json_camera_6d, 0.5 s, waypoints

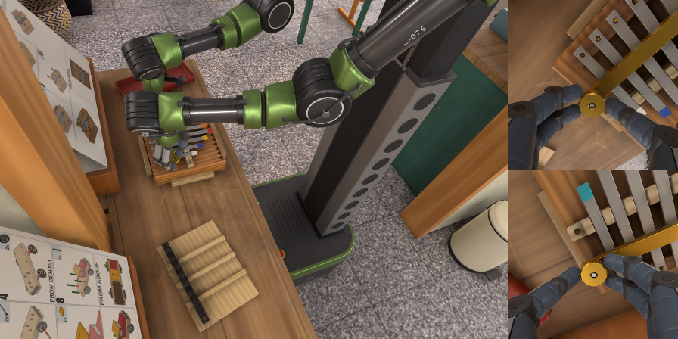R -278 -177 982, -12 58 81, 2 81 -58, 23, tips 0 -21 146, 12 19 147, -12 19 147. L -209 -30 887, -12 58 81, 47 -68 56, 23, tips 0 21 146, 12 -19 147, -12 -19 147. Base. Camera 808, 12 -58 -81
{"right": {"position": [-0.278, -0.177, 0.982], "rotation": [0.992, 0.053, 0.112, 0.022, 0.814, -0.580], "gripper": 0.023, "thumb": [0.000, -0.021, 0.146], "index": [0.012, 0.019, 0.147], "middle": [-0.012, 0.019, 0.147]}, "left": {"position": [-0.209, -0.030, 0.887], "rotation": [-0.872, -0.450, 0.190, 0.473, -0.680, 0.560], "gripper": 0.023, "thumb": [0.000, 0.021, 0.146], "index": [0.012, -0.019, 0.147], "middle": [-0.012, -0.019, 0.147]}, "base": [0.000, 0.000, 0.000]}

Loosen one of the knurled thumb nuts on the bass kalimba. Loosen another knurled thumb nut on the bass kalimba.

{"right": {"position": [-0.279, -0.177, 0.981], "rotation": [0.906, -0.270, 0.325, 0.405, 0.770, -0.492], "gripper": 0.004, "thumb": [0.000, -0.008, 0.141], "index": [0.012, 0.009, 0.144], "middle": [-0.012, 0.008, 0.143]}, "left": {"position": [-0.209, -0.031, 0.887], "rotation": [-0.988, -0.151, -0.037, 0.101, -0.802, 0.588], "gripper": 0.004, "thumb": [0.000, 0.007, 0.141], "index": [0.012, -0.008, 0.144], "middle": [-0.012, -0.009, 0.143]}, "base": [0.000, 0.000, 0.000]}
